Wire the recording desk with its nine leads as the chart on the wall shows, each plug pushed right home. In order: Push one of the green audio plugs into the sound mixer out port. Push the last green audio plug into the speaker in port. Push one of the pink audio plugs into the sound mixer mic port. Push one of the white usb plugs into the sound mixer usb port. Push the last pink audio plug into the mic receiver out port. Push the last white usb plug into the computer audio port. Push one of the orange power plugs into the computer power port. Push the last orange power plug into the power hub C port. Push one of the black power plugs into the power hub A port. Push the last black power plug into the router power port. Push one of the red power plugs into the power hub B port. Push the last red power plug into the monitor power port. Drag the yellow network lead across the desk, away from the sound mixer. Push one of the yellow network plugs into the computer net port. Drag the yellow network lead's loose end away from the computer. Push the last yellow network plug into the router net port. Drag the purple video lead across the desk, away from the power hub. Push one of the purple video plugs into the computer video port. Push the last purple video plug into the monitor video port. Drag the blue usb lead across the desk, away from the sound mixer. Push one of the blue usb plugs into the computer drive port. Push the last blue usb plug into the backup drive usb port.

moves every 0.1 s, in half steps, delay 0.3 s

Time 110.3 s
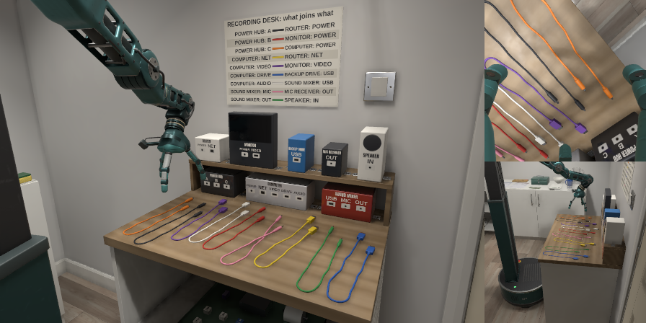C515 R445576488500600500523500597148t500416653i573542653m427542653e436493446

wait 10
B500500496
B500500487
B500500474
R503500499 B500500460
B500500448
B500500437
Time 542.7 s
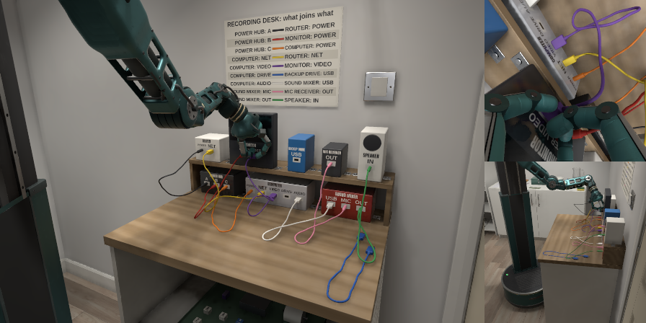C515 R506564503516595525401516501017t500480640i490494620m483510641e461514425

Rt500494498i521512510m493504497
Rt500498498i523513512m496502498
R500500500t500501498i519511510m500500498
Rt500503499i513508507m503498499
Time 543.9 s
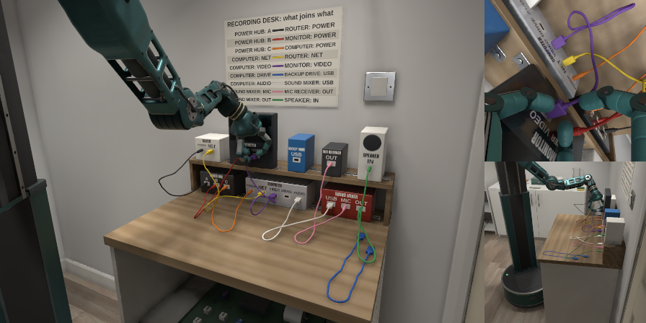C515 R506563502516595525401516501032t500477637i524514638m480512637e461515425

R485496442i496498498
R486500438
R492500455
hold
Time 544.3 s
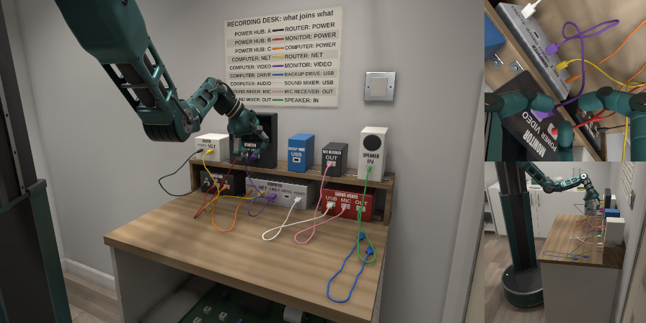C515 R503561495516595525401517501031t500477637i522512637m480512637e459521419

R501500498499500502500
hold
hold
R508496458496500502500t500502500i497499500m502499500
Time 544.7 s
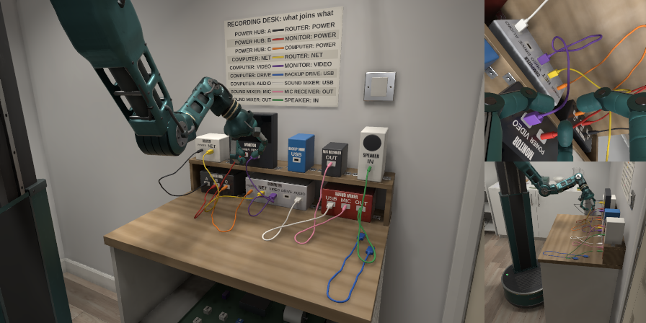C515 R501560487516595525401517501030t500477637i520512637m480512637e458526412

R516492414493498503500t500501499i498499499m502499499
R520492388492498505500t500503498i495497497m505497497
R523494388492498505500t500500499i499500500m501499500
R527506393492498505500t500502499i497498499m503498499
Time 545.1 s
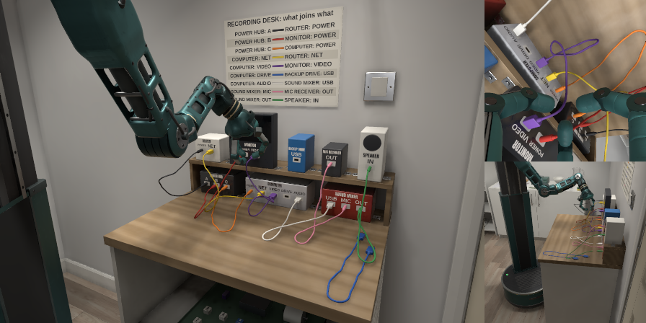C515 R502560482515596523401515501027t500478637i519511636m481511637e458527410

R531520397490498506500t500500501i501501501m499501501
R535532402490500506500t500501500i498499499m502499499
R537540406492500505500t500500501i501501501m498501501
R537544406493498503500
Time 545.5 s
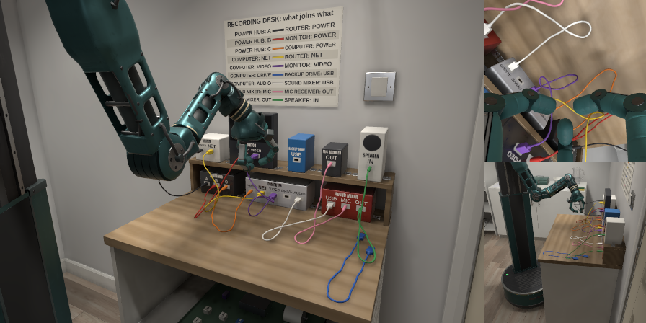C515 R508561457511598518401511498022t500480635i516509635m484509635e458536393

R540544405493498503500
R539542407493498503500
R539544407492500505500
R539546407491500504500
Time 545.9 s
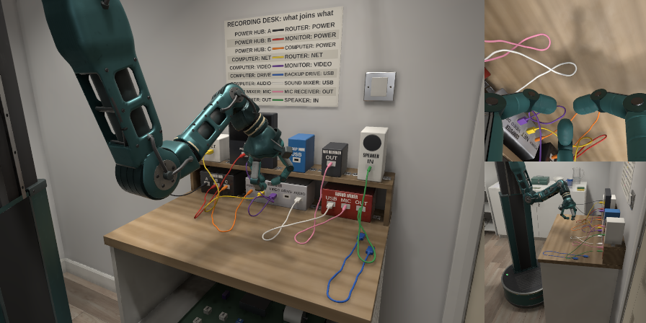C515 R515568440508599514400508496023t500480636i517510636m483510636e457538383

R539546407492498502500
R537544406493498503500
R537542406493500503500
R539544407492500502500
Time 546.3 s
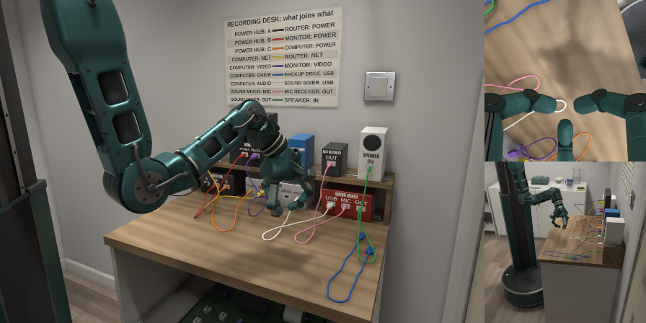C515 R523578421504600509400505496024t500480636i517510636m482510636e455540375

R540544405492498502500
R540544405493498503500
R536540412493498503500
R524526444495500501500
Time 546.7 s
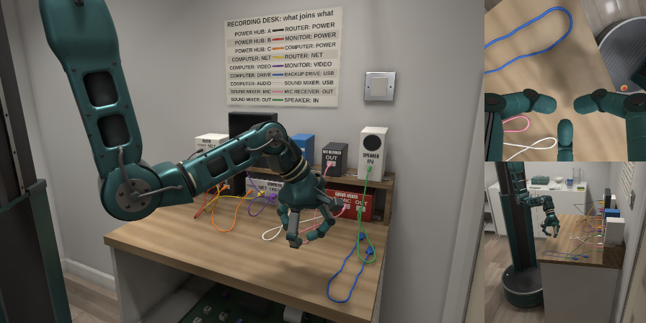C515 R531588399501600504400501494024t500480636i517510636m482510636e453541369

hold
R501500498
hold
R502504501
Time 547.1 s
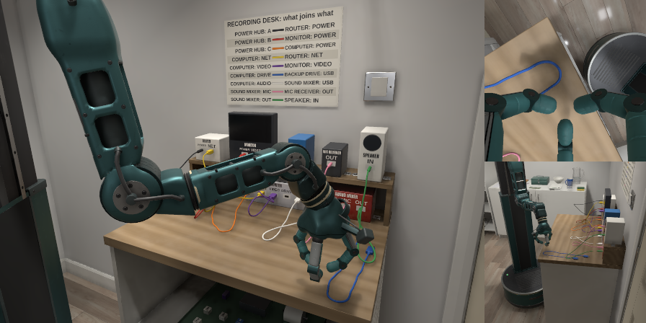C515 R537594386499600501400499494024t500480636i517510636m482510636e455541368

R511520504
R524538507498500499500
R524546507
R516542505
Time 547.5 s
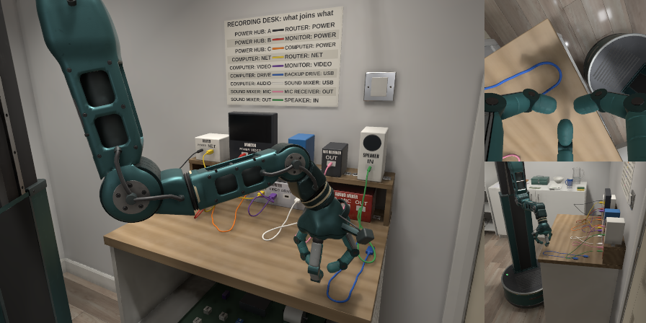C515 R537595387500600500400500494024t500480636i517510636m482510636e456541368

R505534503
R500524500
R498518499
R500514500
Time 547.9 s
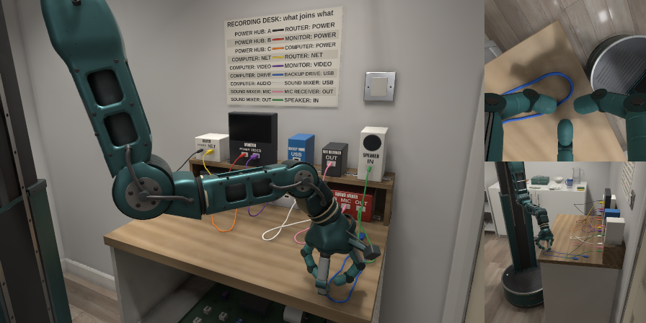C515 R541603388500600500400500494024t500480636i517510636m482510636e459540369

hold
R502502501
R500500500
hold
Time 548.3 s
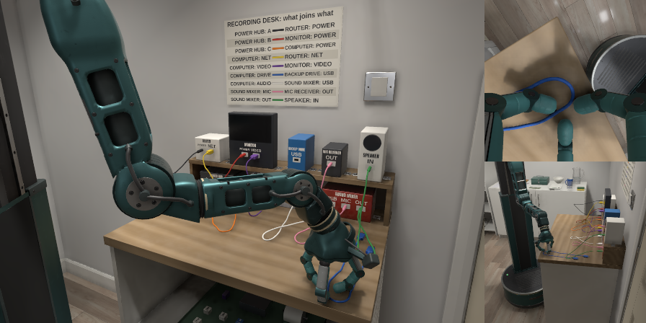C515 R541607388500600500400500494024t500480636i517510636m482510636e460540369

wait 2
Rt500505500i496498500m504498500
hold
Rt500505500i496498500m504498500
Rt500504500i496498500m504498500
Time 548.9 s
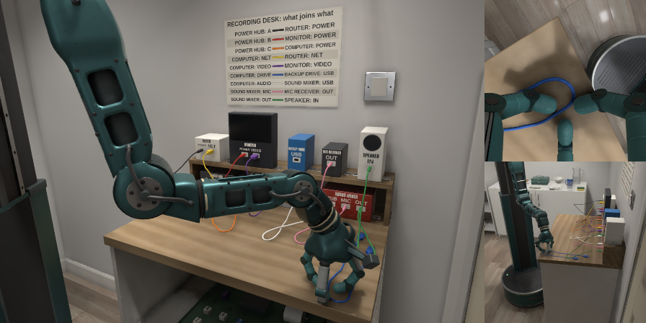C515 R541607388500600500400500494022t500481636i517510636m483510636e460540369

Rt500504500i496498500m504498500
Rt500504500i496498500m504498500
Rt500504500i496498500m504498500
Rt500504500i496498500m504498500
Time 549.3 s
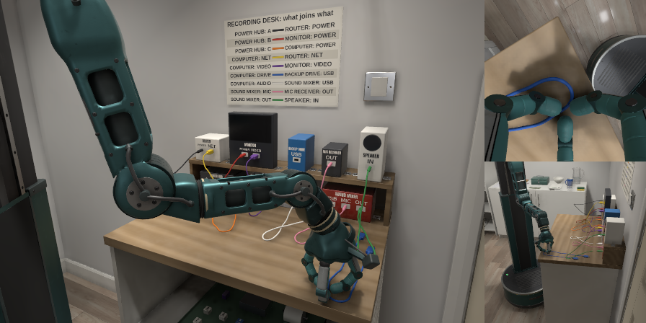C515 R541607388500600500400500494010t500487636i512507636m488507636e460540369

Rt500504500i496497500m504498500
Rt500505500i495497500m504498500
Rt500505500m505497500
Rt500501499i499500499m505497499
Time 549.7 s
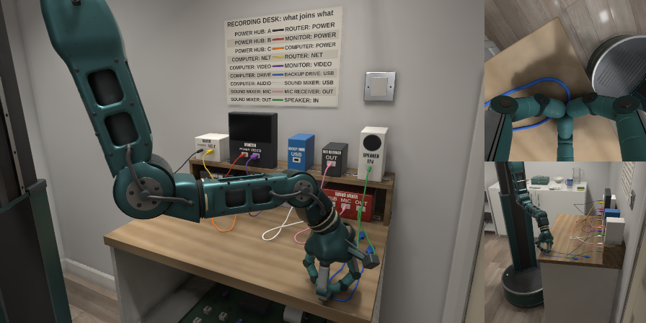C515 R541607388500600500400500494001t500492637i508505637m492505637e460540369

Rm504498498
Rt500507495i491495493m508495493
Rt500512492i485492489m514492488
Rt500514489i482490484m517490483
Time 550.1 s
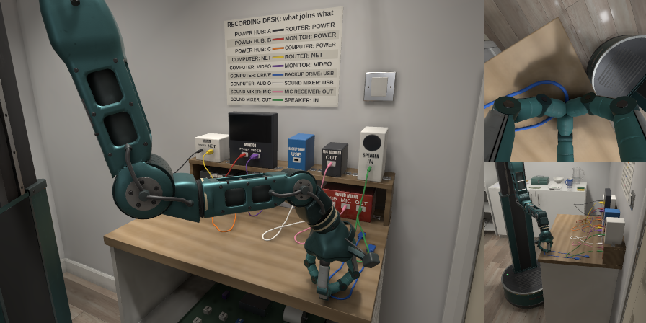C515 R541606388500600500400500494000t500492638i508504638m493504638e460540369

R485502505500504500500
R460502516500514500500
R439502524500522500500
R430502528500526500500
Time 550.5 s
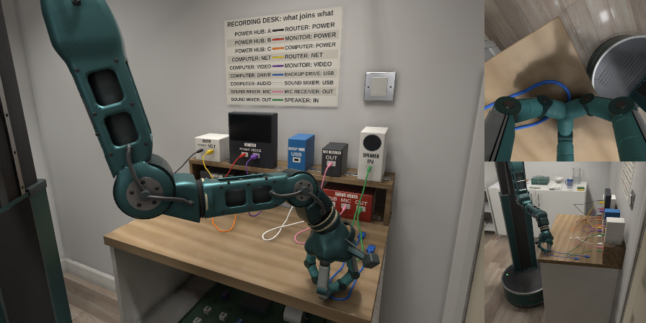C515 R540606388500600500400500495000t500494636i506503637m494503637e459540369

R430502528500526500500
R430502528499526502500
R433502527499526502500
R433502527500526500500
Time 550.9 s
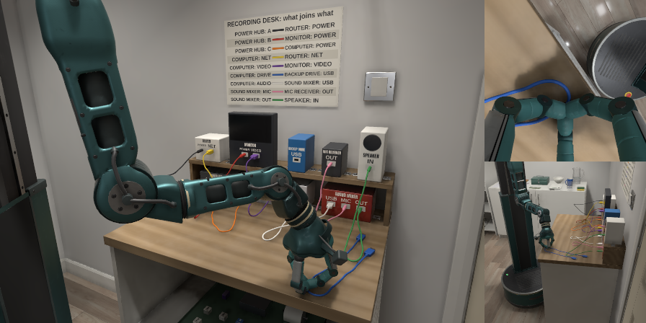C515 R527606393501600500401501511000t500494636i506503636m494503637e450541368

R431502529502526501500
R432502532502526501500
R434502533501524503500
R436502534499524502500
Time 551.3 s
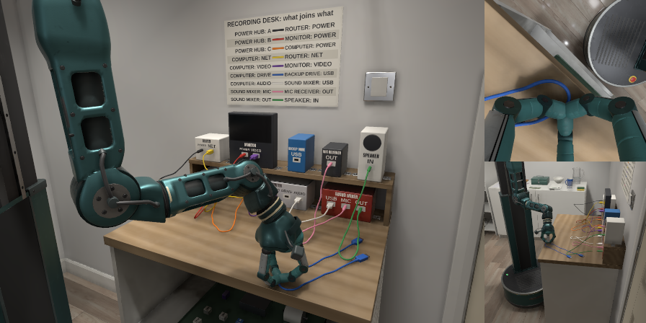C515 R513606399501600499404501529000t500494636i506503636m494503637e444541365

R437502535499522502500
R436502537501524503500
R436502537501524503500
R435502536501524503500
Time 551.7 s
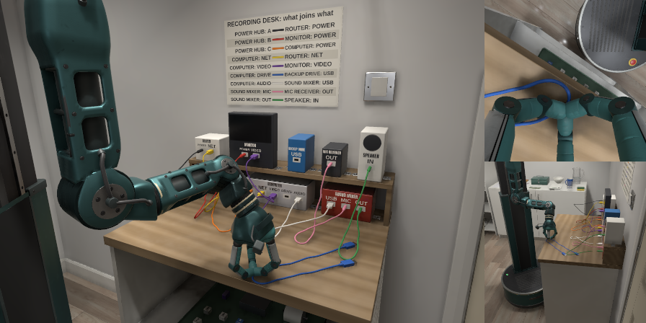C515 R500606406501600499411502545000t500494636i506503636m494503637e443541363

R436502534501522503500
R436504537501522503500
R450504529499518502500
R472502516
